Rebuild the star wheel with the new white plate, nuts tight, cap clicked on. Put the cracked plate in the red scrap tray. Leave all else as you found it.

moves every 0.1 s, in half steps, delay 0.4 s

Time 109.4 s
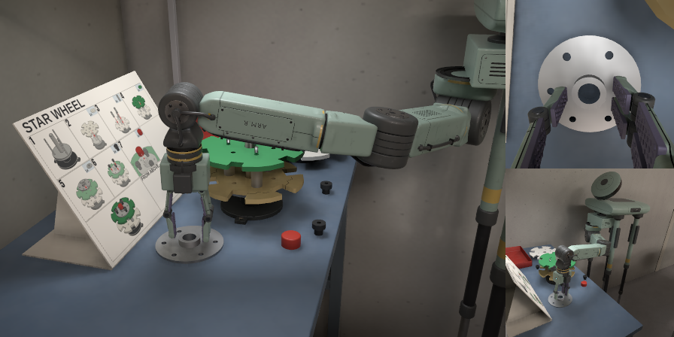C523 R469619463498600509600503493048e560577459

R544474501544538529496
R545476499543534533500
R545480499541532535497
R547480499539530536500
R548478502540528541497
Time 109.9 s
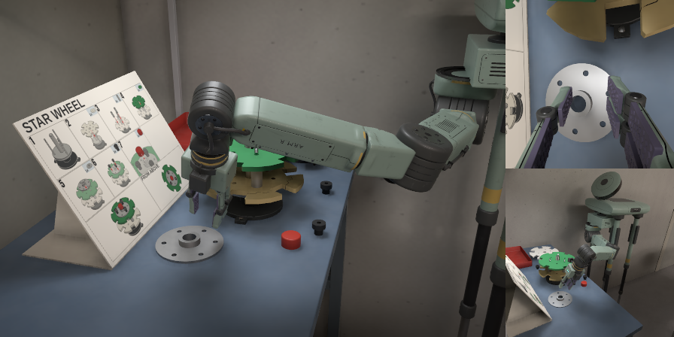C523 R478611463488589545590528467041e571584450

R548478503540524543500
R546478503540522545497
R546478505537518546500
R545478507537514548497
R544478515537512548500
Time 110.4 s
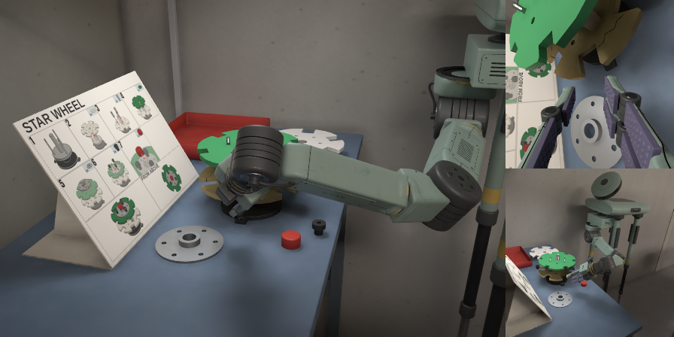C523 R492604463480555581558573464032e584604444

R539480524537510548500
R519486533529506535500
R501494543517502521500
R492498549508502511500
R488500549
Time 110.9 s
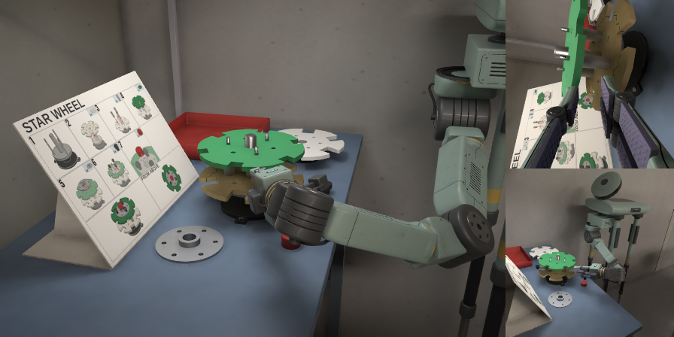C523 R503599465476519595519597485026e591622447

R490500539e501510506
R494500525500500498475
R498500512
hold
hold
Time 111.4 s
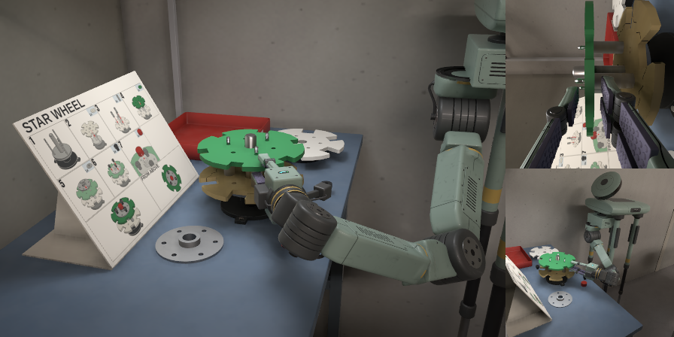C523 R504597477477500597499600500026e592635453

hold
hold
hold
hold
hold
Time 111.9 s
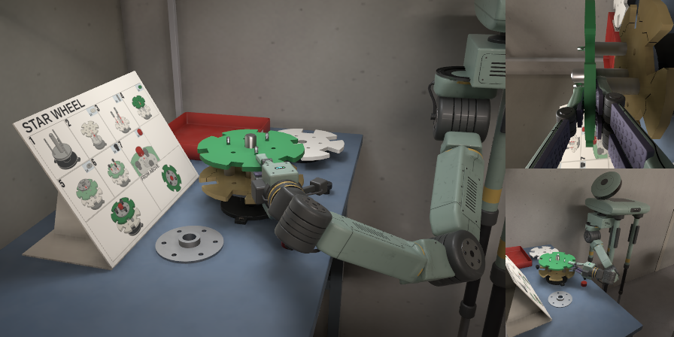C523 R504597479477500597500600500010e592636453

hold
R498476500502500500500
R498450500504500501500
R502436500506498503500
R503440494504494503500
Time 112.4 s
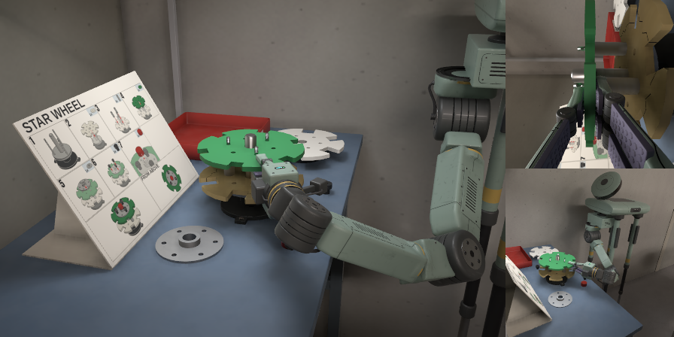C523 R504597479477500597500600500010e592636453

R510456473504490501500
R520472449504486501500
R530488424504482503500e543498486
R536500411504478503500e551500486
R540508403504478501500
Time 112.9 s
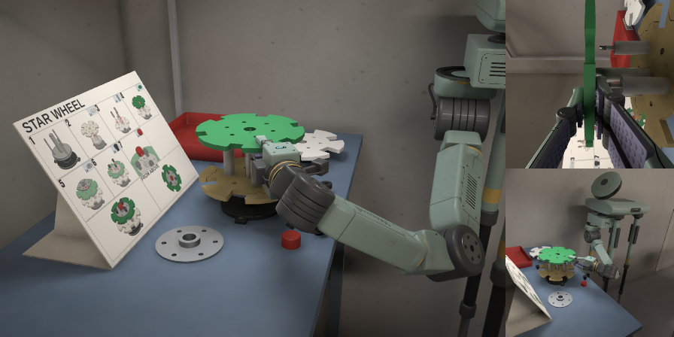C523 R504584478474499597500600501010e592630450

R540512399504478501500
R540514401502476500500
R539518405502476500500
R539522407502478502500
R538530403502476502500
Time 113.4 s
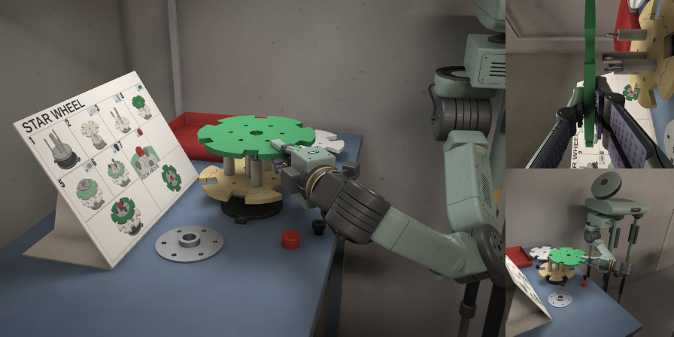C523 R513584456457498590499600502010e604629447

R534542410502476500500
R534554414502476500500e534508501
R530564426502478502500
R527576433502476502500
R518586450502476500500
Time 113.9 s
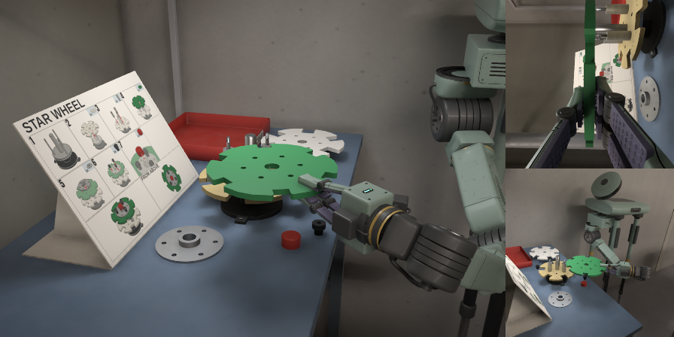C523 R523590429437498578499600502010e613630446

R514598462502476500500
R508596477500480502500
R506592487500482502500
R503564494502488502500
R500538498
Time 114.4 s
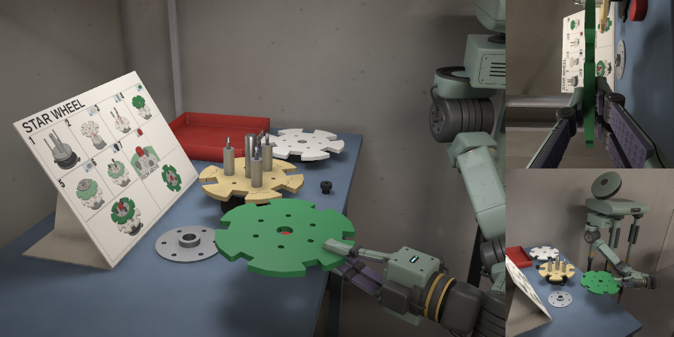C523 R530609412423498563499600502010e620635449

R500514500
R500508500498500500514
hold
hold
hold
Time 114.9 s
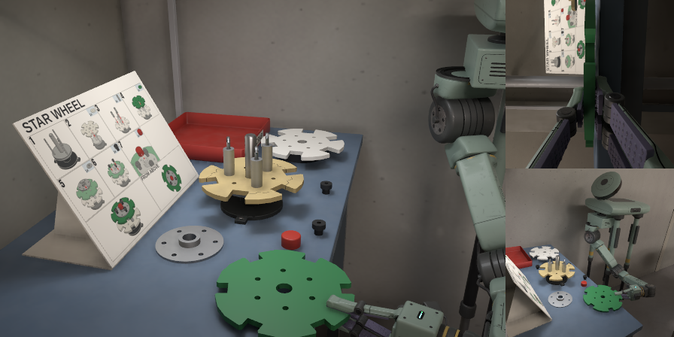C523 R531629408415498552498600502010e623646456

hold
hold
hold
hold
hold
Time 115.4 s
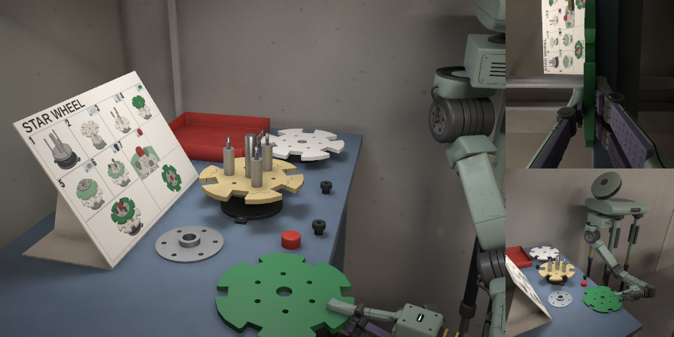C523 R531630408415498552499600501010e623646456

hold
R527500486
R554500468
R569498460494500489500
R566498464487500480500e524464477
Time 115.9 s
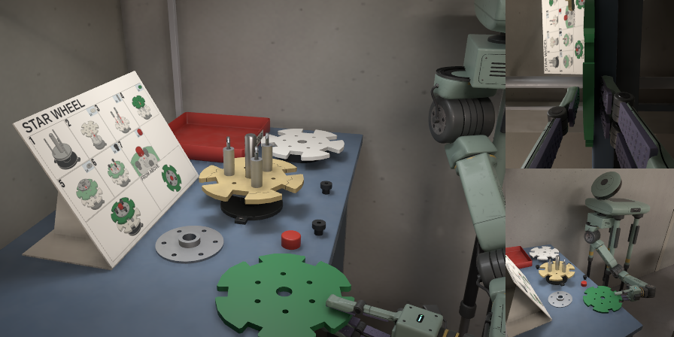C523 R531630408415498552498600501024e623646456

R544498477490500484500e504480486
Re486500498
Re479508503
R503492509495500493500
R511478520489500482500
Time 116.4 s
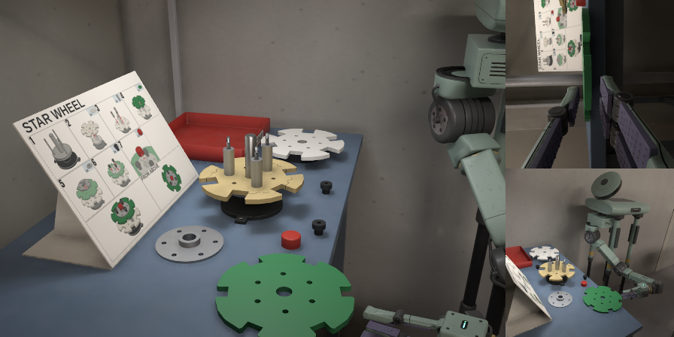C523 R546630400415509552507600495024e627640452

R509464536482500471503e518500501
R492458553479500464500e508498499
R478456563476500460500e504486490
R473456567474502457500
R469456568474502457500
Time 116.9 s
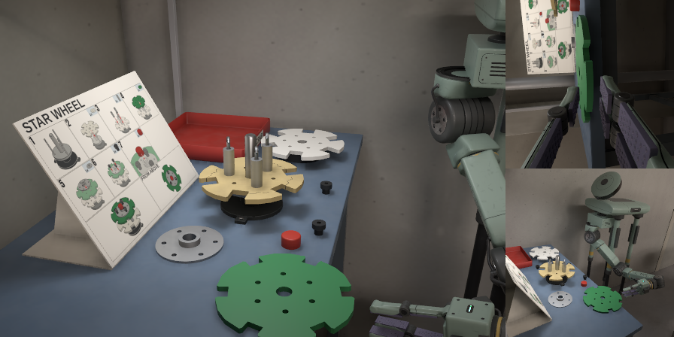C523 R548625404417524550520597487024e627641453

R465458567474500457500e512434463
R465462565476500460500e517410456
R467462566476502460500e513386454
R465460565476502460503e507360455
R463462565476500458500e492342462
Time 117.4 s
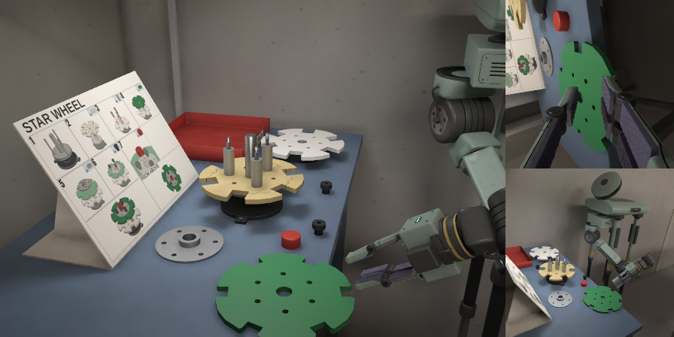C523 R541615420433561541552579468027e628636450

R463462565476500458500e478324474
R463460567476500460500e461318492
R461460567476500460500e439316513
R461460565476500460500e414334529
R458458572479500466500e401380535
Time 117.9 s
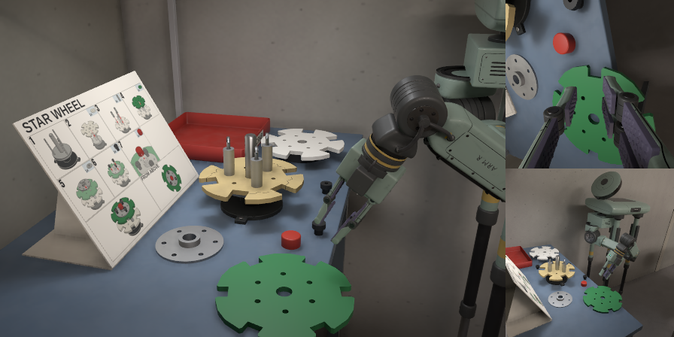C523 R531604438463590522577543453030e630603438

R450454583487500480500
R446454589493500491503
R442454596e410478530
R442462596e413498527
R440468600e406502532
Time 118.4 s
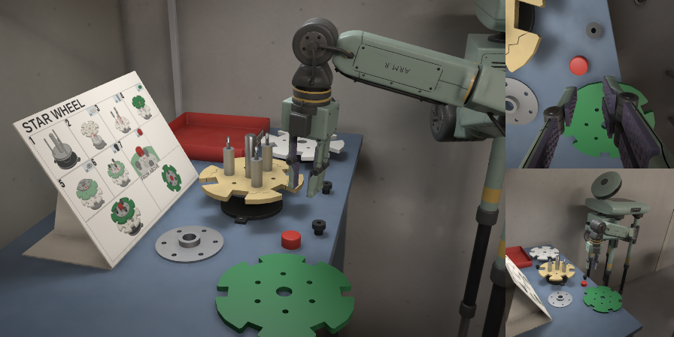C523 R519592460498600501585502448030e606556444

R448486585e422502530
R462514561e450506521
R478542535e475516504
R492568513e496530489
R498576502
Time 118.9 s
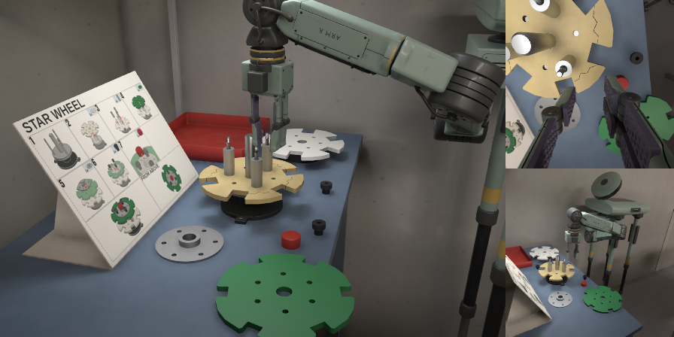C523 R504583485500600500585500448033e582553452

R500572498
R502556500
R500536500
R500518500500500500482
hold
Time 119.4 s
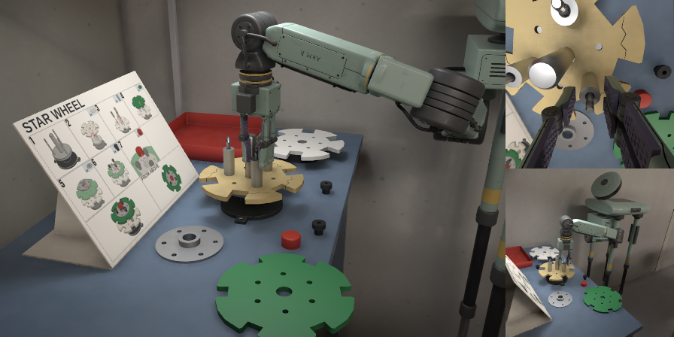C523 R501598490500600500585500448033e579558452

hold
R500500500
hold
hold
hold
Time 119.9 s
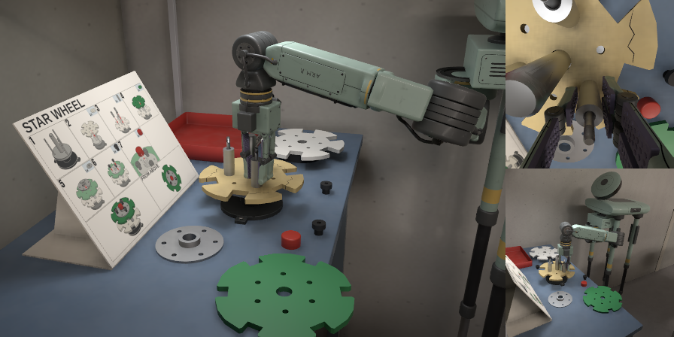C523 R501605490500600500585500448022e580562450

R500500500500500500504
hold
hold
hold
hold
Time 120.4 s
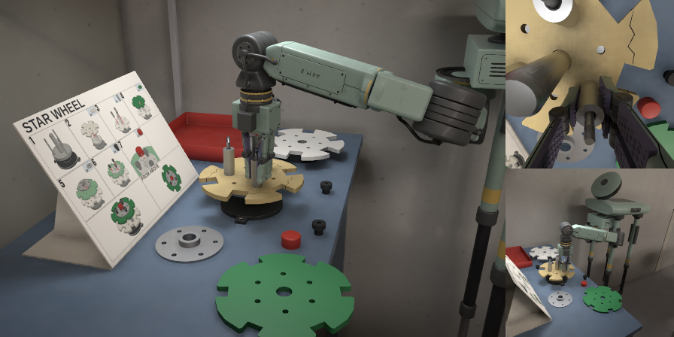C523 R501605490500600500585500448022e580562450

R500468498
R500434498
R502416500
R500412500
R500422498
R499436492
R498466471
R494494446
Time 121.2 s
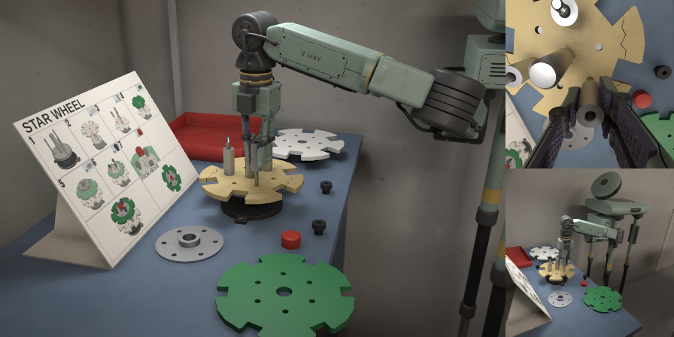C523 R501591490500600500585500448022e579555453

R491518416
R491536399
R494562408500500500500
R495586428
R494606448
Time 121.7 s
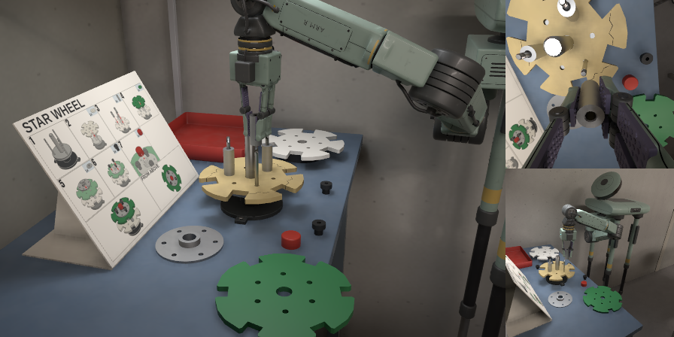C523 R500580482500600500585500448022e580553453

R497612467
R499614482
R499602492
R500572498
R500540500
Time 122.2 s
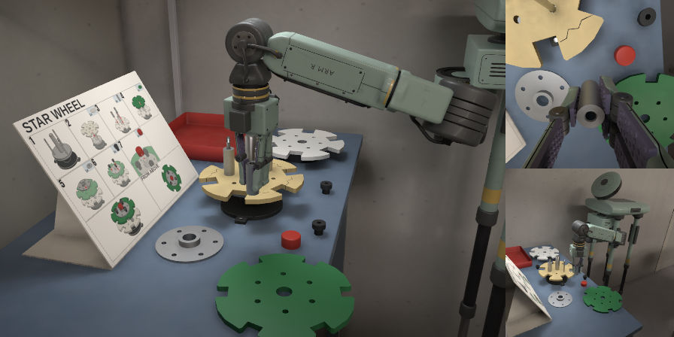C523 R498602461500600500585500448022e585567446

R500518500
R502508500500500500512
R500502500
R500502500
hold
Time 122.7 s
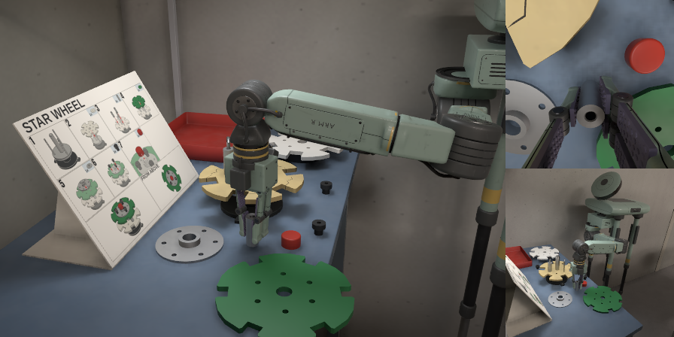C523 R498622460500600500585500448022e586576443

hold
hold
hold
hold
R500470500
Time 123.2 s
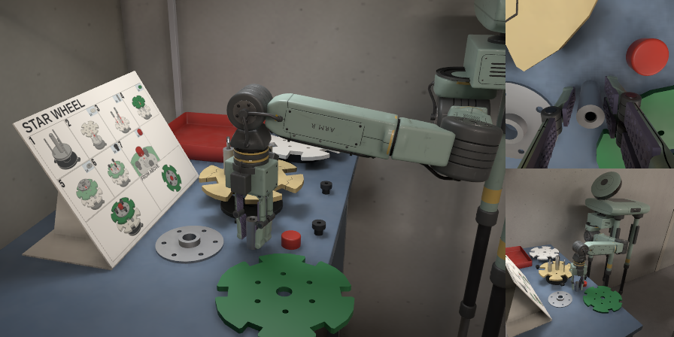C523 R498623460500600500585500448034e586576443

R500440500
R500418500
R500408502
R501398508
R505392521
R509404548
R513422575
